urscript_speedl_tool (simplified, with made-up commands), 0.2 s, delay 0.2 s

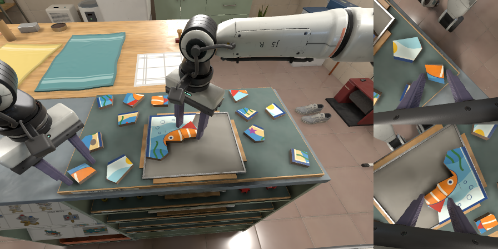R 8 394 311, -5 100 3, -82 -6 57, 59. L -269 400 188, 0 100 0, -54 0 -84, 55. Base. Head -5 50. Camera 437, 0 77 64, 100 0 0

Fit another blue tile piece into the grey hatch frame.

right: speedl(in_tool([0.000, 0.000, 0.000, 0.00, 0.00, 0.00]), a=5)
right: rq_move(123)
left: speedl(in_tool([0.000, 0.000, 0.000, 0.00, 0.00, 0.00]), a=5)
left: rq_move(175)
set_base([0.000, 0.000, 0.00])
set_head([0.00, 0.00])
